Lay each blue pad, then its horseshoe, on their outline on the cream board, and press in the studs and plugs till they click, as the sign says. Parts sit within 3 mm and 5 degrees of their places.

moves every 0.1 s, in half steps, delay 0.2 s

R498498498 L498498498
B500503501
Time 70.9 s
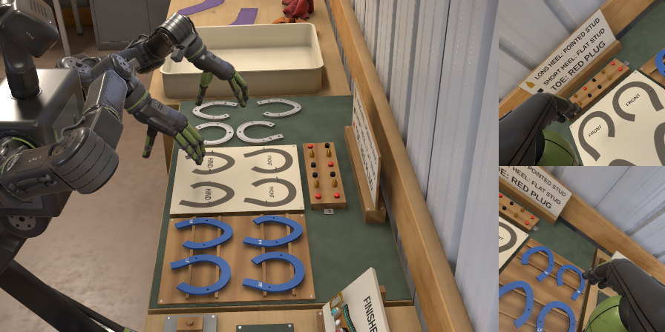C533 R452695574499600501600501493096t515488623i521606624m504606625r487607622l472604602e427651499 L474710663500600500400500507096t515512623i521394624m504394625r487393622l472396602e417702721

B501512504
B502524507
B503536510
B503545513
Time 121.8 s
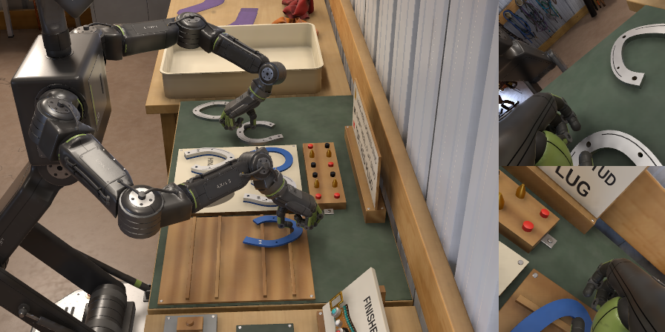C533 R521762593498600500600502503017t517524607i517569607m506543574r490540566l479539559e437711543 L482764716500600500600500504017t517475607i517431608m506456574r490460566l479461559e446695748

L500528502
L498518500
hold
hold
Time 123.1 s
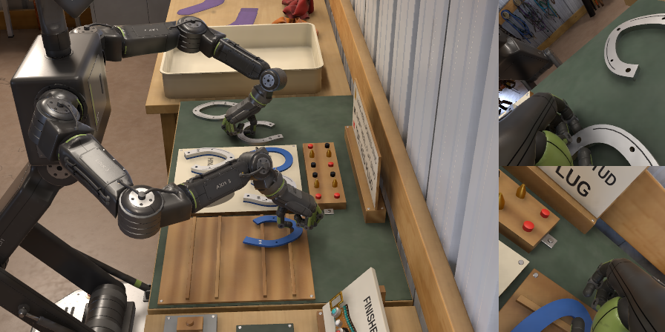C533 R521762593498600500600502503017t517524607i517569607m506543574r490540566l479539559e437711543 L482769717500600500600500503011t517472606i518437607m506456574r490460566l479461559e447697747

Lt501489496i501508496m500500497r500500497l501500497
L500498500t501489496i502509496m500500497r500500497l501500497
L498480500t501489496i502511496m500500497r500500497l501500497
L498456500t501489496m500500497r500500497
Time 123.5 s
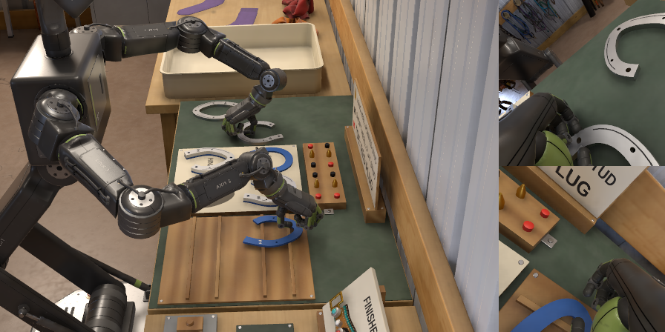C533 R521762593498600500600502503017t517524607i517569607m506543574r490540566l479539559e437711543 L482769717500600500600500503009t517470605i518438606m506456572r490460564l479461557e447697747

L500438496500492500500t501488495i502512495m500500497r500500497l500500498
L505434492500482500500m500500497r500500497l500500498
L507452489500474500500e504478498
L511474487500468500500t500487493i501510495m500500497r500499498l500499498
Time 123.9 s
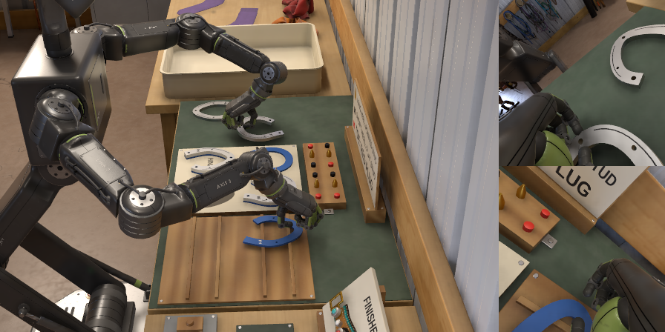C533 R521762593498600500600502503017t517524607i517569607m506543574r490540566l479539559e437711543 L483760716500600500600500507008t518470607i519439607m506456568r490460560l479461554e446693749

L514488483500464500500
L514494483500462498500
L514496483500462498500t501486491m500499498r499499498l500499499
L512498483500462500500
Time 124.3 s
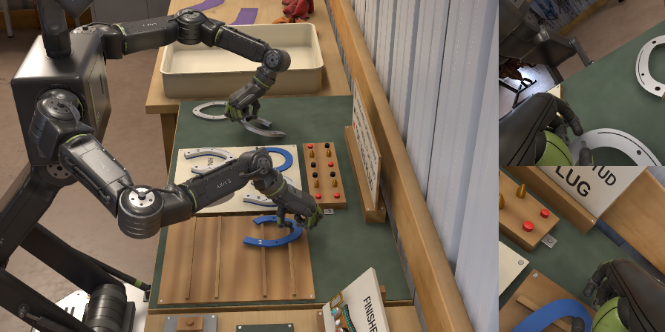C533 R521762593498600500600502503017t517524607i517569607m506543574r490540566l479539559e437711543 L486755713499600500595501531008t518471609i518440606m506456565r490459558l479460552e446692749

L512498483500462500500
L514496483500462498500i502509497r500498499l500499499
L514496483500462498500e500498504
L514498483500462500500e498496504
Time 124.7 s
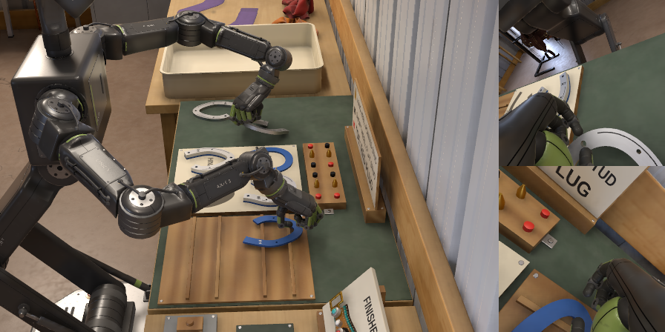C533 R521762593498600500600502503017t517524607i517569607m506543574r490540566l479539559e437711543 L489755709499600500582500557009t518471609i518440606m506455563r490458556l478459551e446693750

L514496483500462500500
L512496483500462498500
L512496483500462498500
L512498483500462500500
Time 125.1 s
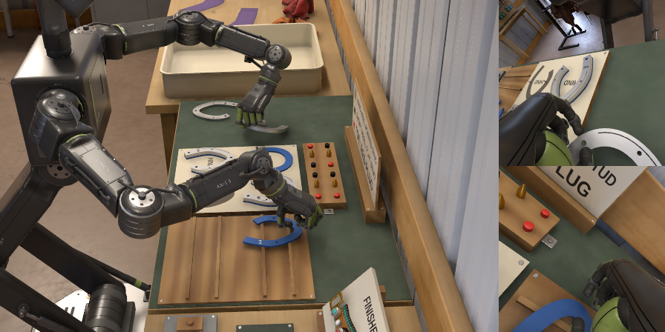C533 R521762593498600500600502503017t517524607i517569607m506543574r490540566l479539559e437711543 L493755705499600500562500578008t518471609i520440607m506455563r490457556l478458551e444693752

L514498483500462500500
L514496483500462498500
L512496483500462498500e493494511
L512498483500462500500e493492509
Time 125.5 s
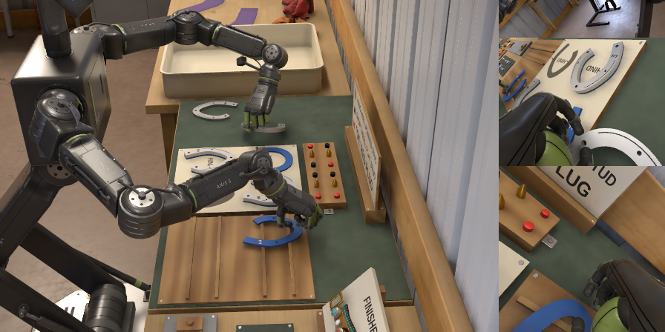C533 R521762593498600500600502503017t517524607i517569607m506543574r490540566l479539559e437711543 L496755701499600500537500593008t518470609i520440607m506455563r490457556l478458551e442694754

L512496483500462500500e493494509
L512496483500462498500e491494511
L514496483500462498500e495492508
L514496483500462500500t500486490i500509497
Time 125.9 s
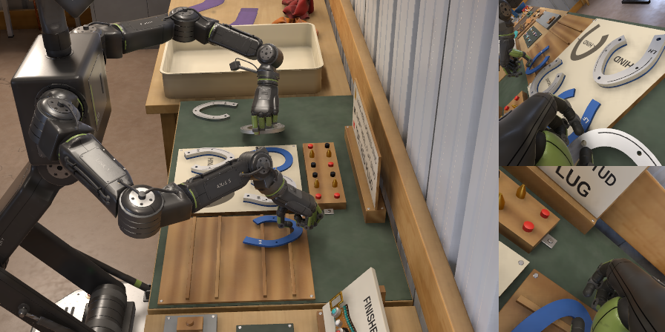C533 R521762593498600500600502503017t517524607i517569607m506543574r490540566l479539559e437710543 L499755697499600500509500600008t518470609i520439607m506455563r490457556l478458551e440692757

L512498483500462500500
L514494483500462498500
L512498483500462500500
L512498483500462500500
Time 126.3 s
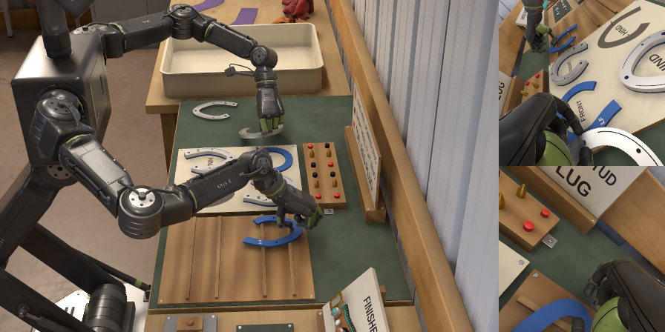C533 R521762593498600500600502503017t517524607i517569607m506543574r490540566l479539559e437711543 L503755694500600500480500598008t518470608i518439608m506455563r490457556l478458551e439690758

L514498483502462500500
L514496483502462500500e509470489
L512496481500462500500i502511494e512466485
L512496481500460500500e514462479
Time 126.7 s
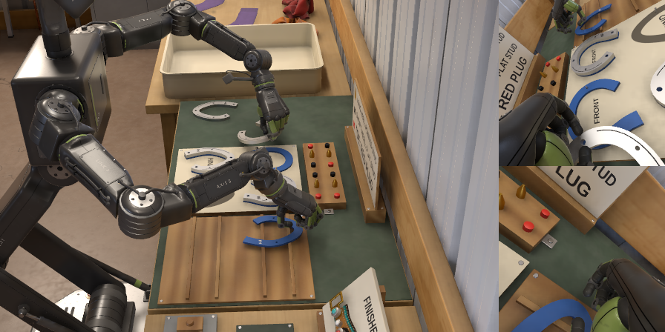C533 R521762593498600500600502503017t517524607i517569607m506543574r490540566l479539559e437710543 L506755690500600500453500588008t518469607i518438609m506455563r490457556l478458551e440686757

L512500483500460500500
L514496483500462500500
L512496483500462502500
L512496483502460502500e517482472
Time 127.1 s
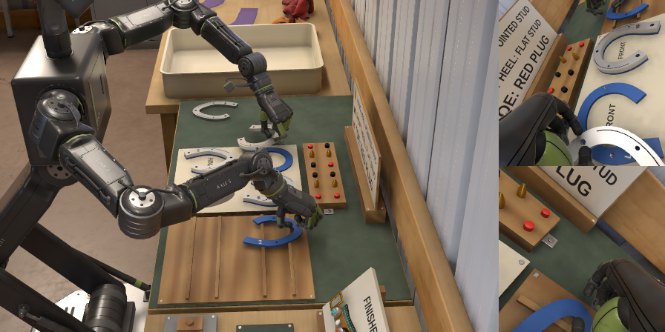C533 R521762593498600500600502503017t517524607i517569607m506543574r490540566l479539559e437711543 L509755686500600500429500571008t518469607i518438609m506455563r490457556l478458551e443678753

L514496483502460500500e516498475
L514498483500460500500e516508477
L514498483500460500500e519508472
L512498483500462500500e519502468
